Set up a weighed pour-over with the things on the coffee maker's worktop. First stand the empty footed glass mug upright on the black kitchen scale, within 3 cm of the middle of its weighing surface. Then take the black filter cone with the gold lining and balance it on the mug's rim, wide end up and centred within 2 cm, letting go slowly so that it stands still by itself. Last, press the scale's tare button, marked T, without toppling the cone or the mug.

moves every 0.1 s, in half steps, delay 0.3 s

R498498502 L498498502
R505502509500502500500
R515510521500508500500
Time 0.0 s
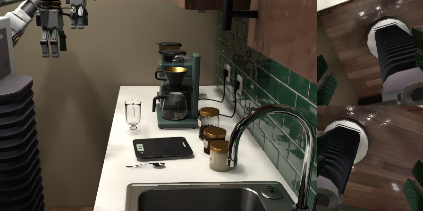C518 R413553557501600500504500400112e365515471 L417540643499600500503500400112e365500727

R532522538500516500500
R549532557500522500500 L498498502
R560540569500526500500e561468563
R565542572500528498500
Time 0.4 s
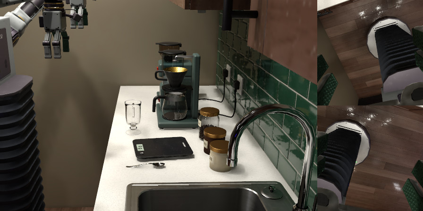C518 R416555561500600500498500400112e369513474 L417540642499600500503500400112e365500727

R563542571500528498500
R563542571500528498500
R563542571501528496500e560490579
R563542571503528496500e556494580
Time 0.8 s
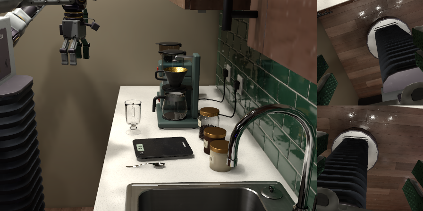C518 R430565576499600499478499402112e382507488 L417541643499600500503500400112e365500727

R563542571502528498500
R564542569500528498500
R565542570501528496500
R565542572503528496500
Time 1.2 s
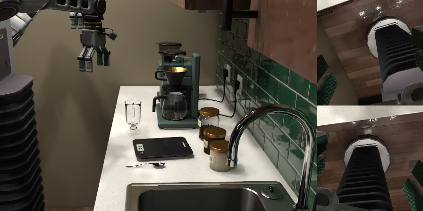C518 R444574592499600499459499409112e394506505 L417540643499600500503500400112e365500727

R564540569502528498500e542524590
R564540569500530498500
R562544567501530496500
R558554564501530496500
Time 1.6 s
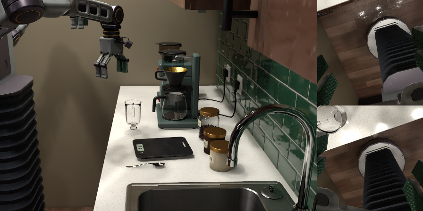C518 R458584607499600499441499419112e404510524 L417541643499600500503500400112e365500727

R550566553503530496500
R536580538503530496500
R521576520503526496500
R509558508500520498500
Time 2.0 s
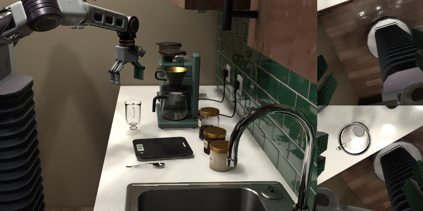C518 R470595621499600499425499434112e410519542 L417541643499600500503500400112e365500727

R502532500500512498500
hold
hold
hold
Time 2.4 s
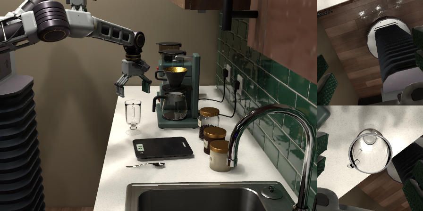C518 R474609624499600499416499446112e413526548 L417541643499600500503500400112e365500727

hold
hold
hold
R497496493e499500504
R495494493e499498504
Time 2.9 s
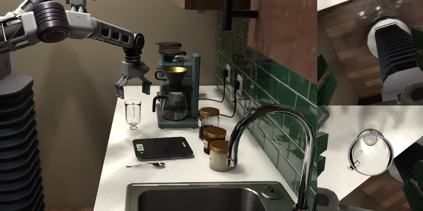C518 R474609624500600500415500447112e413526547 L417541643499600500503500400112e365500727

hold
hold
hold
R498516500
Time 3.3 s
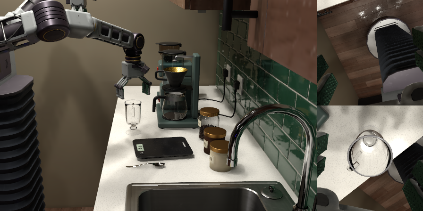C518 R474609624500600499415500447112e413525547 L417541643499600500503500400112e365500727

R496538499
R496558497
R496564497
R496560497
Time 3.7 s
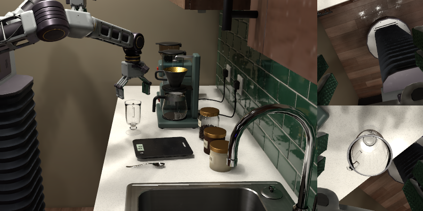C518 R474611624500600500415500447112e413527548 L417541643499600500503500400112e365500727

R496546497
R498522498
R496506497
hold
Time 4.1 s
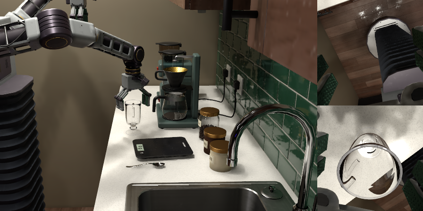C518 R474624624500600500415499447112e415533549 L417541643499600500503500400112e365500727

hold
R498496498500500500460
R498496498500500500460
R496496499502500500460
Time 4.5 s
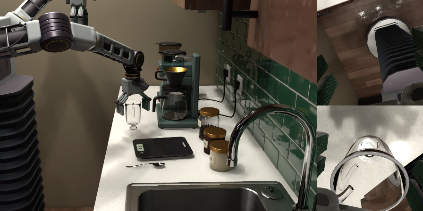C518 R473627624500600500415500447112e415534549 L417541643499600500503500400112e365500727

R496496499502500498460
R498496498500500498477
hold
R498494498
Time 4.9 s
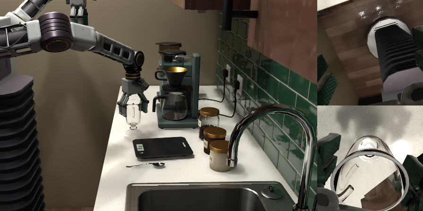C518 R473627624500600500415500447067e415534549 L417541643499600500503500400112e365500727

R498480498500500500500
R499460496
R504434488e494474497
R514422476e493472491
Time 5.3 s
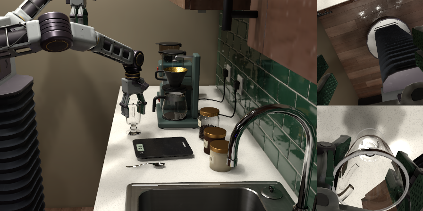C518 R473626624500600500415500447065e415533549 L417541643499600500503500400112e365500727

R534438451e497488479
R550468429e504508476
R560490417e506520477
R562494417
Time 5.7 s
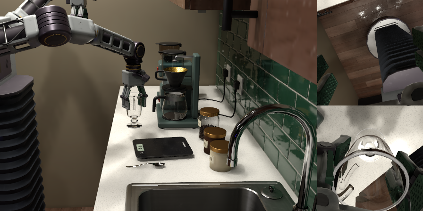C518 R476614621500600500416500446065e414527545 L417541643499600500503500400112e365500727

R560496419
R558494420
R556494420
R558494420
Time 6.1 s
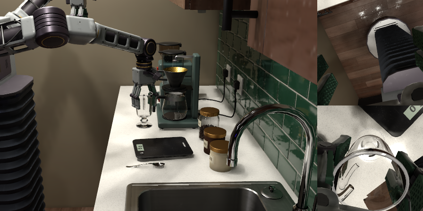C518 R489612604500600500415500447065e415531539 L417541643499600500503500400112e365500727

R555504424
R550512431
R530524454
R511528480
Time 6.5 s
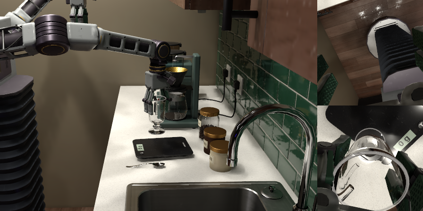C518 R503612588500600500415500447065e416538538 L417541643499600500503500400112e365500727

R499518496
hold
R494494499
hold
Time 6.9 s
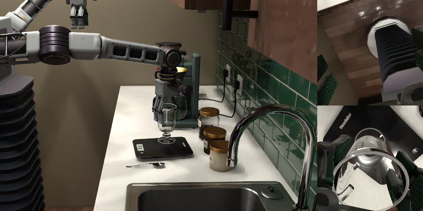C518 R509618580500600500415500447065e417544540 L417541643499600500503500400112e365500727

hold
hold
R494496499
R492496501
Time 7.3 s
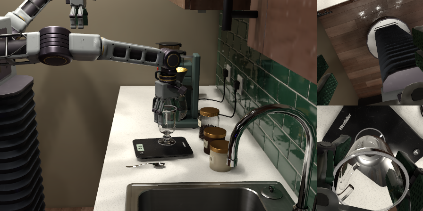C518 R509618580500600500415500447065e417544540 L417541643499600500503500400112e365500727

hold
hold
hold
hold
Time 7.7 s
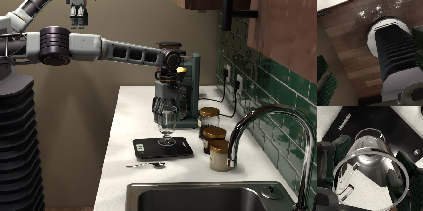C518 R509618580500600500415500447065e417543539 L417541643499600500503500400112e365500727

R496504499
R494510497
R494514497
R494510497
R494504499
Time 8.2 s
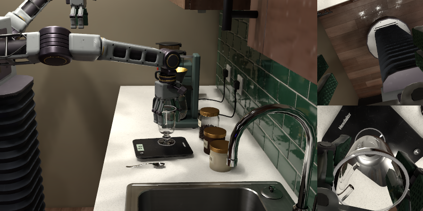C518 R509620580500600500415500447065e417544540 L417541643499600500503500400112e365500727

hold
hold
R496498497500500500540 L508504501501500496460
R496498497500500500540 L524512504499502492460
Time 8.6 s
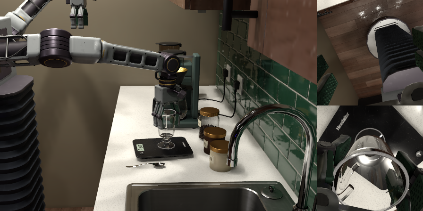C518 R509622580500600500415500447065e417545539 L417541643499600500503500400112e365500727

R496498499500500500540 L543522509498502486460
R496498499500500500529 L561532514499502480460
L570538518500504476475e509516508
R494494499 L574540516500504474500e509516508
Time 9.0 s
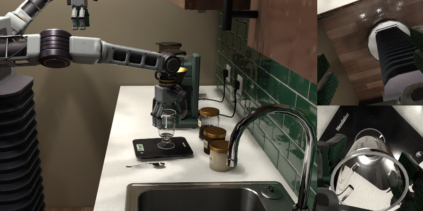C518 R509622580500600500415500447092e417546540 L421543644503600500502500400094e366502728

R494476497 L576538517498504473500e511520508
R496454497 L576538517498504473500e513522508
R496426497 L574538516500504474500e513522508
R493410495500498500500 L574540516501504472500e513522506
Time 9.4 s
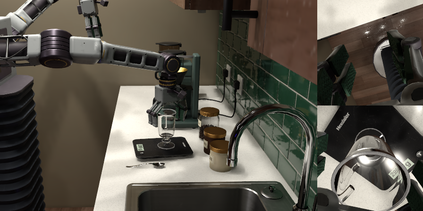C518 R509622580500600500415500447112e417545539 L436551647520598499500499400060e367505730

R481420479499492496500 L570536516498504473500e513522506
R470444463497486493500 L562532514498504477500
R464468449497484493500e479454434 L557528511500504478500
R459490442497480493500e477464431 L553528509501504480500
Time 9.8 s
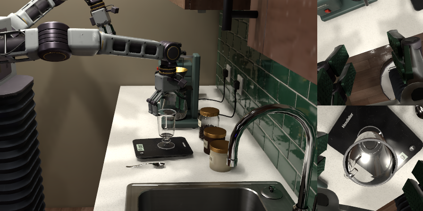C518 R508607580501600500416501446112e415535535 L453560651537593498497499400060e369510732

R457504440497478491500 L551524509499502482500
R452508435497476491500 L555526509499502480500
R445512428495472491500 L561534512500504478500
R440514419496470489500 L563540510500504476500
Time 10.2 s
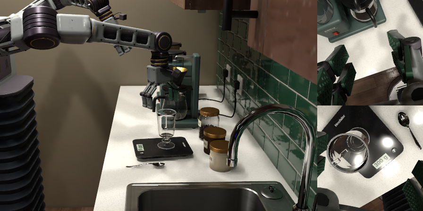C518 R501602569507600498424504435112e409525518 L465567654550587496494499400060e371514733

R437512415496468487500 L564542507498504475500e524520492
R435512412496466487500e436496408 L557540501498504477500
R435512414496466487500 L539530498499502482500
R441512425496470489500 L521518497500502488500
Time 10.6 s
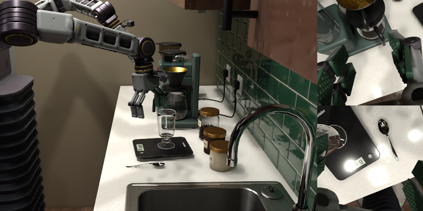C518 R490605554517599498440508420112e398522496 L479575657562578495492500400060e375518733

R455510444495478493500e451530439 L508508499
R469506465497486495500e470534459
R486500486e489520482
hold
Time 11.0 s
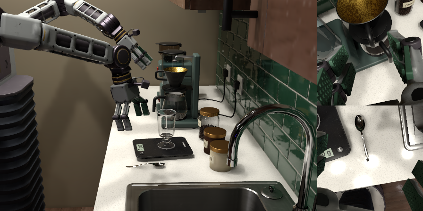C518 R478608537527596500462511408112e383524478 L486581656570571493490500401060e377520732

hold
hold
hold
R496496499
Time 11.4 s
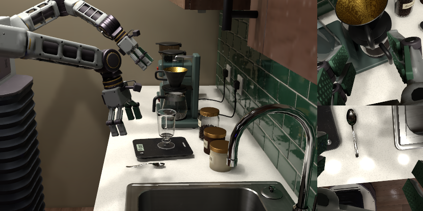C518 R475609533528596500466510407112e381527475 L487582656570571493490500401060e377520732

R498496500 L494494501
R500496500 L494492501
L496494501
R498496502
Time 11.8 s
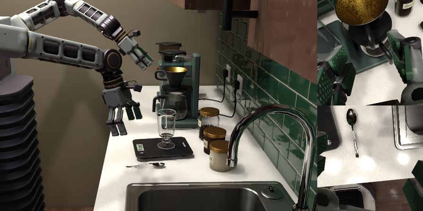C518 R475609533528596500465510407112e381527475 L487582656570571493490500401060e377520732

hold
hold
L506506501
L518518499
L529530497
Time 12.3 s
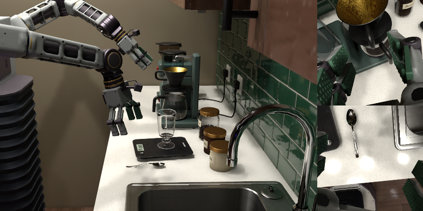C518 R476608534528596500465510407112e381527475 L486581656570571493490500401060e377520732

L533534495
L533534497
L529530497
L521522497
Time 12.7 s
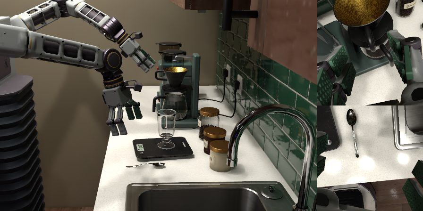C518 R476608533528596500465510407112e381527475 L491586656570571493490500401060e382522729

L512514498
L506504501
hold
hold
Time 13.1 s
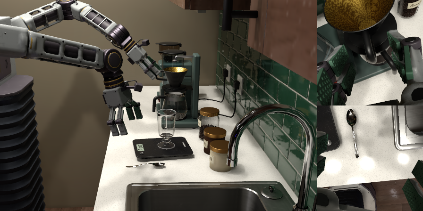C518 R476608533528596500465510407112e381527475 L497593655570571493490500401060e386525726

hold
hold
hold
L498498502
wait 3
L498498502500500500460
L498496502500500500460
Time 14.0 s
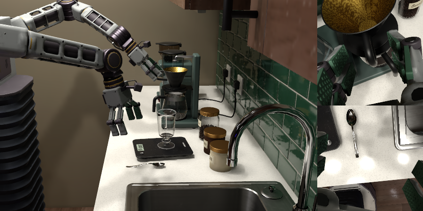C518 R476608533528596500465510407112e381527475 L498593655570571493490500401060e386525726

L498496500500500498460
L498496500500500498460
L496498501500500500470
hold
L498498502
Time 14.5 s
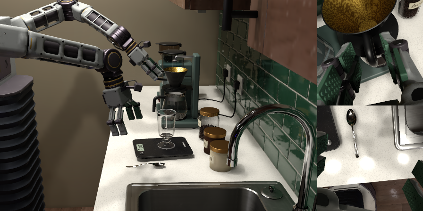C518 R476608533528596500465510407112e381527475 L498593655571570493490500401020e386525726

hold
L498492502
L496482501
L484476501
L461476502500504500500
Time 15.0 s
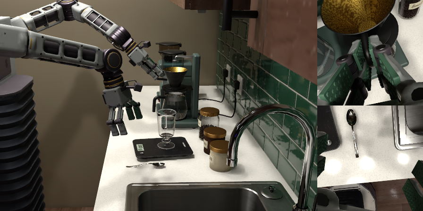C518 R476608533528596500465510407112e381527475 L498593655571570493490500401009e386525726

L438482498500506498500e469492527
L419488489500508498500e467494529
L429496462500510500500e486494510
L463498429500510500500e520490475
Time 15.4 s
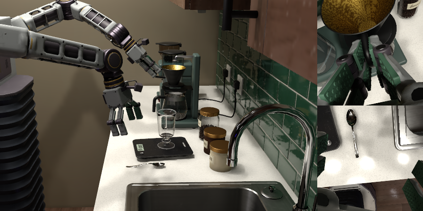C518 R476609533528596500465510407112e381527475 L493590655570571492488500401009e381523730

L493498406500510500500e547488447
L507498396500510500500e555490436
L507496398498510500500e552492434
L504496401498510500500e550496429
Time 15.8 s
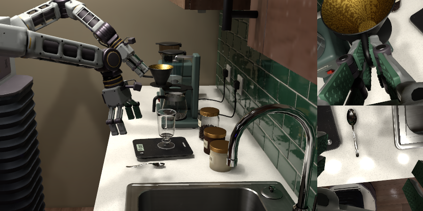C518 R475608534528596500465510407112e381527475 L482589645570570487482500402009e383521727

L504494403498510498500e546498431
L506494404498510498500
L506496404500508498500
L508496402500508498500
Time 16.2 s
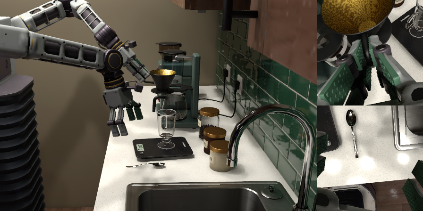C518 R476609533528596500465510407112e381527475 L485589623568571482475500403009e393519713

L508496402498510498500
L507496406498510500500
L504504426498508500500
L502516454e518514454
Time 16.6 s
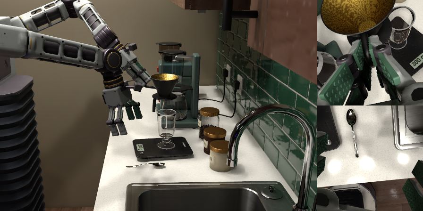C518 R476608533528596500465510407112e381527475 L487589602567571479469501405009e401520697

L499520482498502498500
hold
L497500504
hold
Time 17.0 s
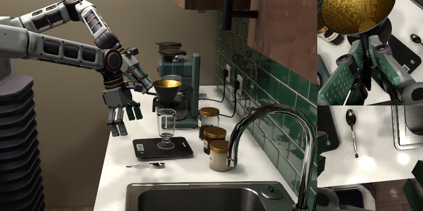C518 R476608533528596500465510407112e381527475 L488592588566571475465500406009e405522688

hold
L496504501
L496512501
L496514501
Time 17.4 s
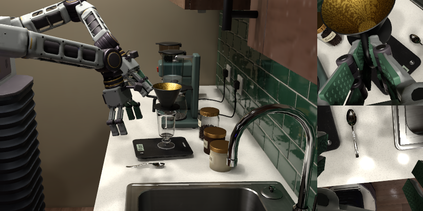C518 R476608533528596500465510407112e381527475 L488593588566571475464500407009e405522688

L495510503
L495510503
L498508502
L498504502
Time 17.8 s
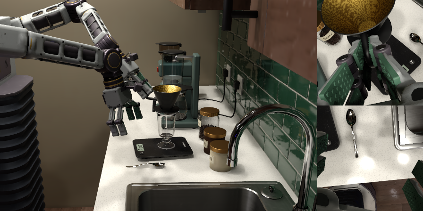C518 R476608533528596500465510407112e381527475 L488596587566571475464500407009e406524687

hold
hold
hold
R499500508498496498460 L498498502500500500521
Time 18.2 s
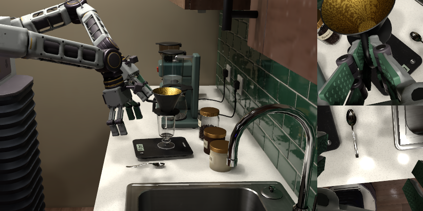C518 R476608533528596500465510407112e381527475 L488598587566570475464500407009e406525687

R500504514498492498460e512514504
R502508525499488496460e516526503
R505512531497484493460e518530503
R506516539497480491460e521528508
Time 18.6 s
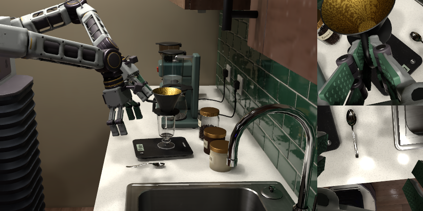C518 R476609534529596500467510406109e381528475 L488598587566570475464500407014e406525687

R505520543498478489460e522522512 L495496503
R505520545498478489460
R505518545498478489470 L495494503
R507518546496476489500 L491488505
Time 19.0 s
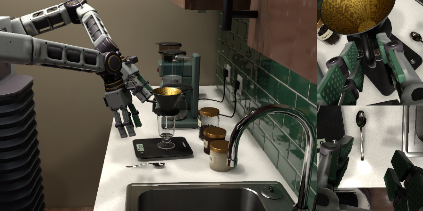C518 R477613541533594503480510403040e385533476 L488598587566570475464500407030e406525687

R507518546496476489500 L482480509
R507520544498476489500 L473472514
R508522540498478489500 L464468520
R510524536498478489500 L455464539
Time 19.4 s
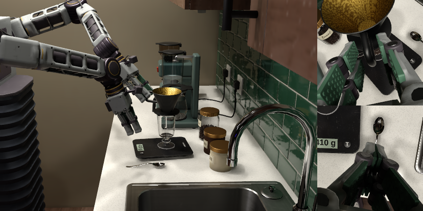C518 R479617550539592506497508400000e389534479 L487597588566570475464500407030e405523689

R511526532498476489500 L446466558
R514528527496476489500 L445470576
R514530523496478489500 L448478583e457484578
R517530519498480489500e519510519 L449482585
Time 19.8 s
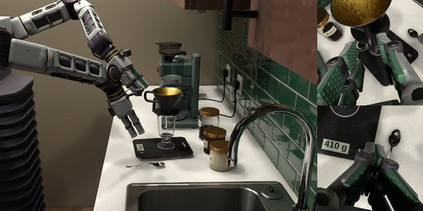C518 R482623558544589511514506401000e392537482 L479590594567570475464500407030e400518698

R516528513499482492500e516512515 L453484577
R511518508499486494500e511518508 L462488561
R506512503499490496500e508524503 L473492540
R502506500 L485496520
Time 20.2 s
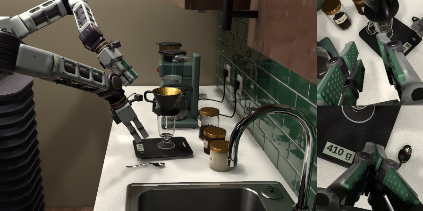C518 R486630562548586517530502405000e396539485 L468586610567570474464500407030e390516715

L495496507
hold
hold
hold
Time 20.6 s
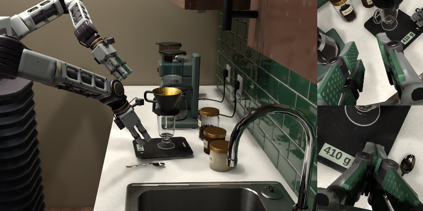C518 R487633563549585519536500407000e396542485 L464584617567570474464500407030e386516721

hold
hold
R497498504
hold
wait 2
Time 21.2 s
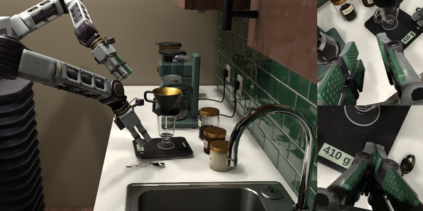C518 R487633563549585519536500407000e396542485 L464585618566570475464500407030e386516721

R502510500
R506524501
R504528503
R500522502
